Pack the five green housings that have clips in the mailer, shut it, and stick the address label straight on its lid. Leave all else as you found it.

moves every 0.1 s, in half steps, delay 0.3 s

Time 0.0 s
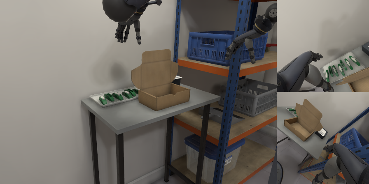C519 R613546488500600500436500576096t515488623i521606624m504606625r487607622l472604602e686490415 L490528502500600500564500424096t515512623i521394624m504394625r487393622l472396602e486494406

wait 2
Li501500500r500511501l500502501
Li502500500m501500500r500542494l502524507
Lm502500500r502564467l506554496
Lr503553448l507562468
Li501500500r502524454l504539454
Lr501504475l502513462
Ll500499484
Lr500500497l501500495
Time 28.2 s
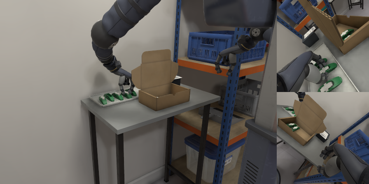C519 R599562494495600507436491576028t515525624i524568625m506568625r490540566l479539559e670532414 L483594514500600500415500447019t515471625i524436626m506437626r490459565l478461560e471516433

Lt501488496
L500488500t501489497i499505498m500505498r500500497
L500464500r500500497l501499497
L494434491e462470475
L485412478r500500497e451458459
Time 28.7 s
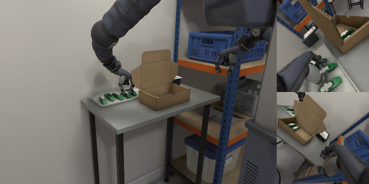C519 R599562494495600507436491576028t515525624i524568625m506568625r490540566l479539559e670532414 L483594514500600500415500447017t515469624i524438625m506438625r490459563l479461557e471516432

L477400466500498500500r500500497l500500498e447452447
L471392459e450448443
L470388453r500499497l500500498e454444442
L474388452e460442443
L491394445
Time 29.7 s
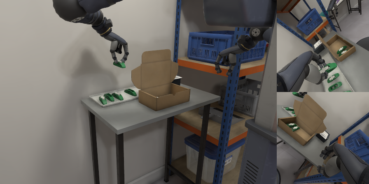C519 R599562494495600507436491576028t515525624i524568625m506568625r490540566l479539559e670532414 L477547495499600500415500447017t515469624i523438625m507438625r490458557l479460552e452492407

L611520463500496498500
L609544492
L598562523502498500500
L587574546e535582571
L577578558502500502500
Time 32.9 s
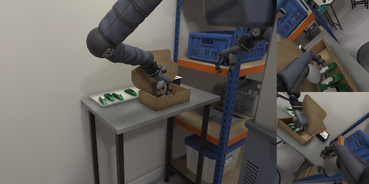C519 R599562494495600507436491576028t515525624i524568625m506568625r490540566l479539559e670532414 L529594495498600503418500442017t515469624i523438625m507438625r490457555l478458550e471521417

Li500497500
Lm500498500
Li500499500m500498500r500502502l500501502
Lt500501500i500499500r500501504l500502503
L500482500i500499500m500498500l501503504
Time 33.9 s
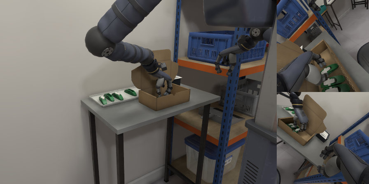C519 R599562494495600507436491576028t515525624i524568625m506568625r490540566l479539559e670532414 L529590495498600503418500442026t515473624i524433625m507432625r490459560l478461555e469520417

L415452423497500496500
L413458422r500500502l501500502
L405462433498500498500
L394472452496500499500
L384486481
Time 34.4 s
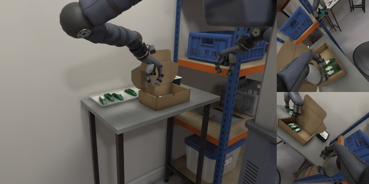C519 R599562493495600507436491576028t515525624i524568625m506568625r490540566l479539559e670532414 L514571480499600502418500442026t515474624i524432625m507432625r490459565l478461558e456502401

L382504510
L388518541498498498500
L403530566
L427538584e512560571
L459542602500500502500
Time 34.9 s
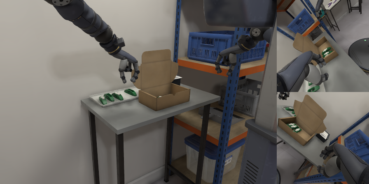C519 R599562493495600507436491576028t515525624i524568625m506568625r490540566l479539559e670532414 L485566470500600500418500442026t515474624i524432625m507432625r490459566l479461560e451485388

L490544612
L512544612
L520538598
L517530574
L511518545
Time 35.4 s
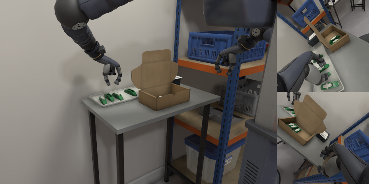C519 R599562493495600507436491576028t515525624i524568625m506568625r490540566l479539559e670532414 L468576493501600500419501441026t515474624i524432625m507432625r490459566l479461560e455501408

L504506520
hold
hold
hold
L500522500
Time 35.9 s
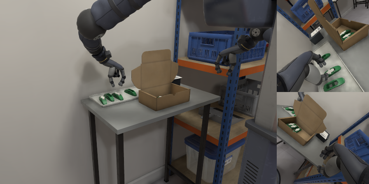C519 R599562494495600507436491576028t515525624i524568625m506568625r490540566l479539559e670532414 L471582510500600500419500442026t515474624i524432625m507432625r490459566l479461560e462508426

L500540502
L500546502
L500540502
L500532500
L500524498
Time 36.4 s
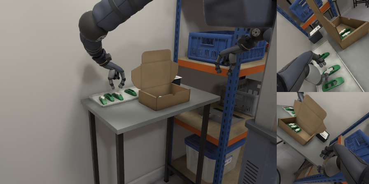C519 R599562493495600507436491576028t515525624i524568625m506568625r490540566l479539559e670532414 L471587510500600500419500441026t515474624i524432625m507432625r490459566l479461560e464510427

L502514500
hold
L500500500
hold
Lt500497500i500504500m500504500
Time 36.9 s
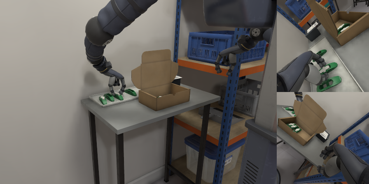C519 R599562494495600507436491576028t515525624i524568625m506568625r490540566l479539559e670532414 L471594510500600500419500441026t515474624i524432625m507432625r490459566l479461560e468513430

Lt500496500i500505500m500505500
Li500505500m500505500
Lt500497500i500505500m500505500
Lt500502500i500503500m500505500
Lt500497499i500502499m499502499
Lt501492498i499502499m499502498r500500497l500500498
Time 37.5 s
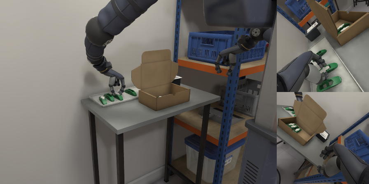C519 R599562494495600507436491576028t515525624i524568625m506568625r490540566l479539559e670532414 L471594510500600500419500441019t515471624i524437626m507437626r490459566l479461560e468513430

Lt501486497i499503499m499502498
L500496500t501488497i499504499m500503498r500500497l501500497
L500476500i499506498m500505498r500500497l501500497e484484493
L500450498i499507498m500506498r500500497
L503424483r500500497l500500498
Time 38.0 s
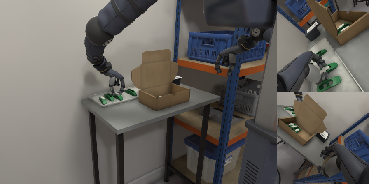C519 R599562494495600507436491576028t515525624i524568625m506568625r490540566l479539559e670532414 L471594510500600500419500441017t515469624i524437626m506437625r490459564l479461558e468513430

L509408465r500500497l500500498
L512396451
L516390446r500499497l500499498
L515390444e460434435
L520392445
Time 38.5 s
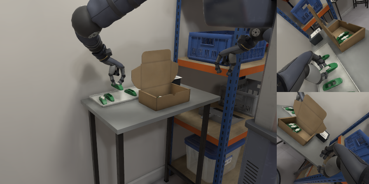C519 R599562494495600507436491576028t515525624i524568625m506568625r490540566l479539559e670532414 L472577505499600500419500441017t515470624i523438625m506438625r490460560l479461554e460506421

L535398442t500489497r499499498l500499498
L555412440
L580438441
L600464447500502498500
L612492459
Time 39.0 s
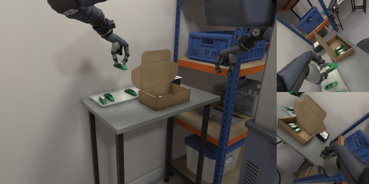C519 R599562494495600507436491576028t515525624i524568625m506568625r490540566l479539559e670532414 L480548490499600500419500441017t515470624i523438625m506438625r490458557l478459552e450489403

L615514475
L612536500500502500500
L603552526
L591566547502500500500e535578581
L579574560502500502500
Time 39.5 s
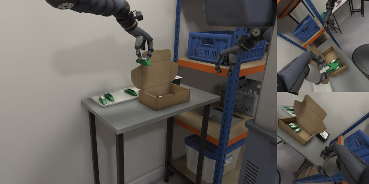C519 R599562493495600507436491576028t515525624i524568625m506568625r490540566l479539559e670532414 L508544480499600500418500442017t515470624i523438625m506438625r490458556l478459551e450486397

L570574565
L566570562502500502500
L553556549504500501500
L537540533
L518520519
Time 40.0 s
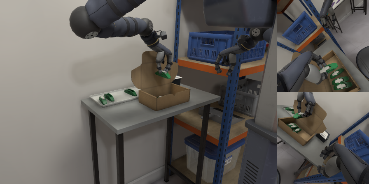C519 R599562494495600507436491576028t515525624i524568625m506568625r490540566l479539559e670532414 L530563494498600501418499443017t515470624i523438625m506438625r490458556l478459551e459506418

hold
hold
L498500498
hold
hold
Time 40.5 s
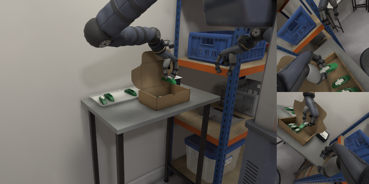C519 R599562494495600507436491576028t515525624i524568625m506568625r490540566l479539559e670532414 L536570501498600503418500443017t515470624i523438625m506438625r490458556l478459551e467514426

L500526500
L502552502
L502576502
L502584502
L500576498
L500556498
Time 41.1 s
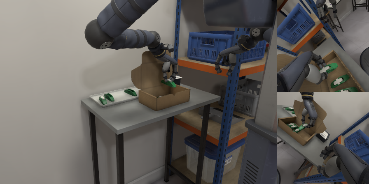C519 R599562493495600507436491576028t515525624i524568625m506568625r490540566l479539559e670532414 L536575501498600503418500443017t515470624i523438625m506438625r490458556l478459551e468516426

L495538497
L491522494
L486512491
L484504489
L488500492
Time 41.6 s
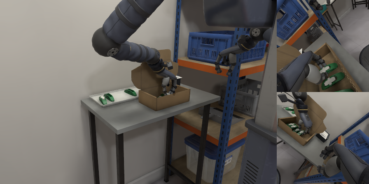C519 R599562494495600507436491576028t515525624i524568625m506568625r490540566l479539559e670532414 L536593501498600503418500443017t515470624i523438625m506438625r490458556l478459551e473522425

L495500497
hold
hold
Lt501492498i500504499m500503499r500499500
Lt500497500i500501500m500501500
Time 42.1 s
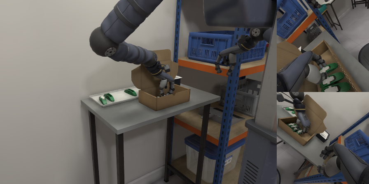C519 R599562493495600507436491576028t515525624i524568625m506568625r490540566l479539559e670532414 L533594499498600503418500443017t515470624i523438625m506438625r490458556l478459551e472521423

Lt500501500i500499500m500499500r500501500
Lt500502500i500498500m500498500r500501500
Lt500503500i500497500m500497500
Lt500503500i500497500m500497500
Li500497500m500497500l500500501
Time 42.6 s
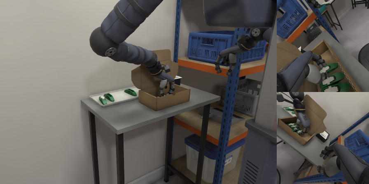C519 R599562493495600507436491576028t515525624i524568625m506568625r490540566l479539559e670532414 L533594499498600503418500443018t514471624i524438626m506437626r490458556l478459551e472521423

Lt500501500i500497500r500501502
Ll501502502
Ll501502502
L500494500r500500502l501502503
L500470500t501500500r500499505l500500505
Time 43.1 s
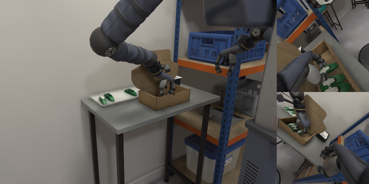C519 R599562494495600507436491576028t515525624i524568625m506568625r490540566l479539559e670532414 L533594499498600503418500443026t514474624i524433626m506433625r490459557l478459552e472521423

L495442497r500500504
L476424482l500500503
L454420462r500500502l500500502
L430434445498500498500r500500502
L415452433r500500502l501500502
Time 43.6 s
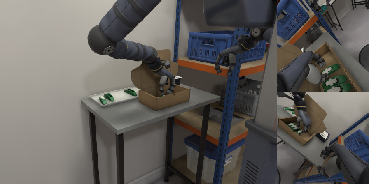C519 R599562494495600507436491576028t515525624i524568625m506568625r490540566l479539559e670532414 L533588499498600503418500443027t515474624i524432626m506433626r490459562l478461557e470519422

L410462428498500498500r500500502
L410464428498500498500
L407466431496500499500
L402468440496502499500
L393478464498506498500
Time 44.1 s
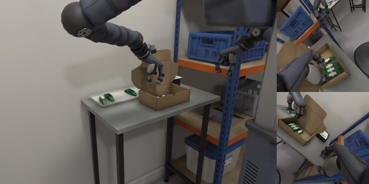C519 R599562493495600507436491576028t515525624i524568625m506568625r490540566l479539559e670532414 L515572484499600502418500443027t515474624i524432626m506433626r490459565l479461560e456502405

L386492490498510498500
L386508523498514498500
L394520550500516500500
L403532564500516500500e509546565
L410540569498514502500
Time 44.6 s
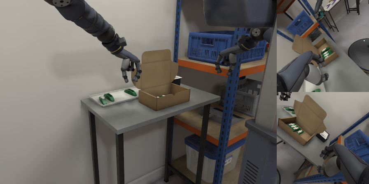C519 R599562493495600507436491576028t515525624i524568625m506568625r490540566l479539559e670532414 L488565470500600500416500446027t515474624i524432626m506433626r490459566l479461560e450485390

L420550571498510502500
L432556569500506502500
L452552555500504502500
L471540538
L486522521
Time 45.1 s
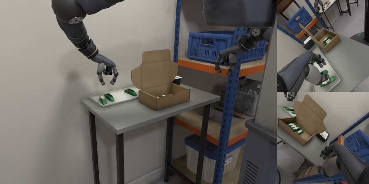C519 R599562493495600507436491576028t515525624i524568625m506568625r490540566l479539559e670532414 L462574486501600500410500457027t515474624i524432626m506433626r490459566l479461560e453497408

hold
hold
hold
L502522500
L502542502500502500500
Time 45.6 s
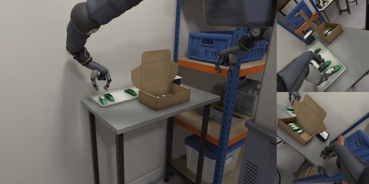C519 R599562494495600507436491576028t515525624i524568625m506568625r490540566l479539559e670532414 L454582495500600500409500458027t515474624i524432626m506433626r490459566l479461560e459503422

L504546501
L502540502500502500500
L500534500
L500526500
L500514500
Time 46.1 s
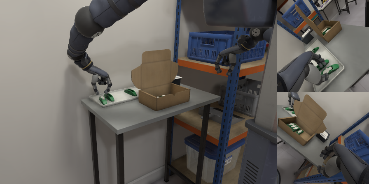C519 R599562494495600507436491576028t515525624i524568625m506568625r490540566l479539559e670532414 L454589495500600500409500459027t515474624i524432626m506433626r490459566l479461560e462507426

hold
hold
hold
Lt500495500i500506500m500505500
hold
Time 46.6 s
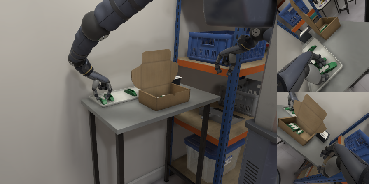C519 R599562494495600507436491576028t515525624i524568625m506568625r490540566l479539559e670532414 L454595495500600500408500460027t515474624i524432626m506433626r490459566l479461560e465509430

Li500506500m500506500
Lt500499500i500506500m500506500
Lt500498499i500502499m500502499
Lt501492498i499503498m500502498r500500499l500500498
Lt501487496i499503498m500503497r500500497
Lt501487497i499505499l501500497
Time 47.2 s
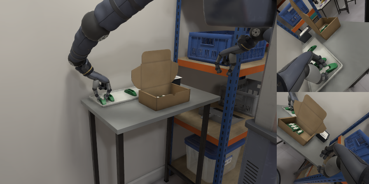C519 R599562494495600507436491576028t515525624i524568625m506568625r490540566l479539559e670532414 L454595495500600500408500460018t515472625i524439626m506439626r490459566l479461560e465509429

L500486500t501489497m499505498r500500497
L500460500i499506498r500500497l501499497
L506432489e459464447
L519412472500498500500r500500497l500500498e447448421
L543416451500494500500r500500497l500500498
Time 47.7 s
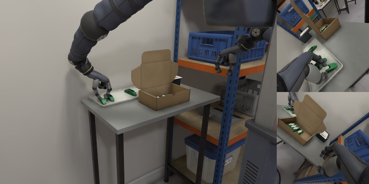C519 R599562494495600507436491576028t515525624i524568625m506568625r490540566l479539559e670532414 L454593495500600500408500460017t515469624i524438626m506438625r490459562l479461557e464509429

L570438431500490500500
L590458421500488498500r500499497l500499498
L598466419500486498500
L603470424502486498500
L611474433502486498500r499499499l500499499
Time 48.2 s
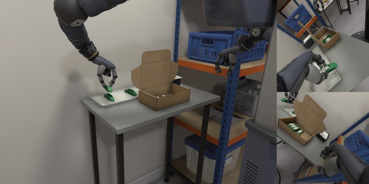C519 R599562493495600507436491576028t515525624i524568625m506568625r490540566l479539559e670532414 L465574483499600500411499455017t515470624i524438625m506438625r490459558l479460553e453497407

L616478456500488498500
L622486498500490498500
L620496539502494500500e510552549
L612504569e519576576
L602508583e531584592
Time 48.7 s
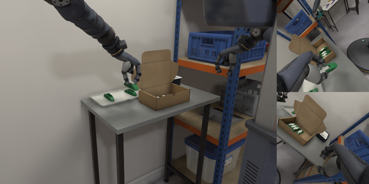C519 R599562493495600507436491576028t515525624i524568625m506568625r490540566l479539559e670532414 L494567468499600500417499444017t515470624i524438625m506438625r490458556l478459552e451485389

L599510586502498500500
L599510584
L598508582502500502500
L588506574
L569506558502500502500
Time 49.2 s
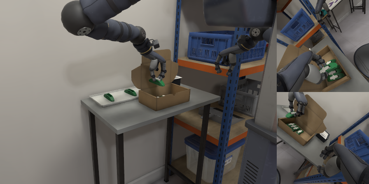C519 R599562494495600507436491576028t515525624i524568625m506568625r490540566l479539559e670532414 L523568488499600501418500442017t515470624i524438625m506438625r490458556l478459552e457503409

L542504536
L517502515
hold
Lt500490497r500499499
hold
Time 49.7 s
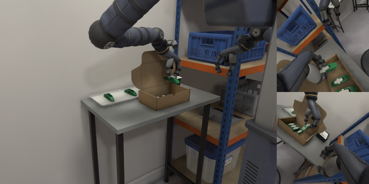C519 R599562494495600507436491576028t515525624i524568625m506568625r490540566l479539559e670532414 L541570504498600502418500442017t515470624i524438625m506438625r490458556l478459552e470516429

L500514500
L500548500
L500578498
L500594498
L500588500
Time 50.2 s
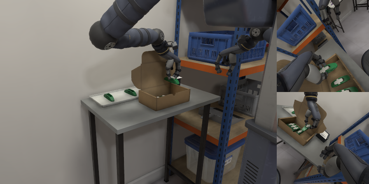C519 R599562494495600507436491576028t515525624i524568625m506568625r490540566l479539559e670532414 L541573504498600503418500442017t515470624i524438625m506438625r490457556l478459551e470516430

L500568500
L500540500
hold
L502502500
hold
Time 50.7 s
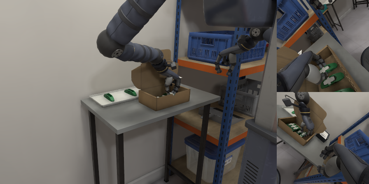C519 R599562494495600507436491576028t515525624i524568625m506568625r490540566l479539559e670532414 L540594504498600502418500442017t515470624i524438625m506438625r490457556l478459551e476523429

hold
Lt500494498i500503499m500502499
Lt500499500i500501500m500501500
Lt500501500i500499500m500499500
Lt500503500i500497500m500497500
Lt500503500i500496500m500497500
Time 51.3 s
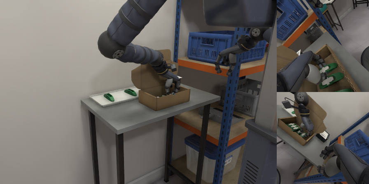C519 R599562494495600507436491576028t515525624i524568625m506568625r490540566l479539559e670532414 L541595504498600503418500442017t514470624i524438625m506438625r490457556l478459551e477524428

Li500497500
Lt500501500i500498500m500498500r500501501l500501501
Li500499500r500501502
R495498503 L500484498i500499500r500502503l501501504
R482492510499502504500 L500454498t501500500i500499500m500499500r500501505l501501503
R465484519497502507500 L493426493502490498500
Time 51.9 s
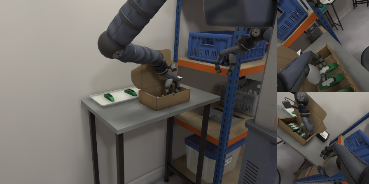C519 R599562494495600507436491576028t515525624i524568625m506568625r490540566l479539559e670532414 L541595504498600503418500442025t514474624i524434625m506434625r490457556l478459551e477524428

R453478528496504509500 L477410476503472495500t501501500i500499500l500500502
R444474534494504511500e452538557 L463410458502454491500r500500502l500500502
R438472535495504513500e464534573 L455420450504442489500r500500502
R436472535495504513500e467530578 L451432449505438487500r500500502l500500502
R436472537495504513500e472524585 L449442451505436487500r500500502
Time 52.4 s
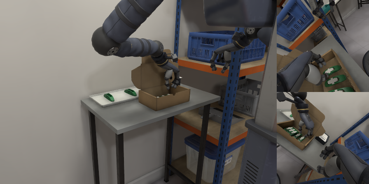C519 R593559497491599506438490578028t515525624i524568625m506568625r490540566l479539559e663537419 L539581502499600504424502435026t515474624i524433625m506433625r490459561l478460555e472520423

R436472539495504515500e477516590 L449446457505436485500r500500502l500500502
R437472541497506515500e471512581 L446452466505436485500r500500502l501500501
R437474541496506513500e467506578 L445456470505436485500l501500501
R437478543496504511500e464502575 L444462475505436485500
R438484549496502511500e469496578 L441466479505436483500l500501501
